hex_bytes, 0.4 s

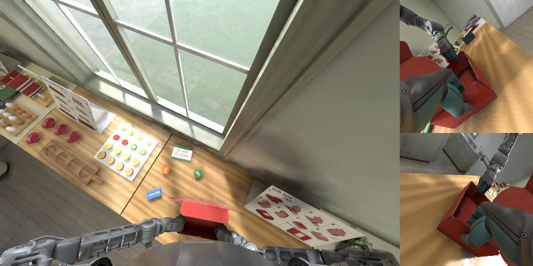R 128 901 -230, 3 98 21, -98 -2 22, 3, tips 15 39 123, 15 70 125, 6 44 68, -10 42 61. L -112 912 -188, 16 97 19, -98 13 14, 0, tips 15 -33 124, 17 -52 125, 7 -45 63, -10 -43 55. Base. Head 0 69. Camera 964, 0 93 36, 100 0 0

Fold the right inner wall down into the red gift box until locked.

8117E280A52181389CFFF80F83B7EE80C7AF7E68008008008008007F3800800800800800800FFF800800800800800800800800800800800800800800800800800
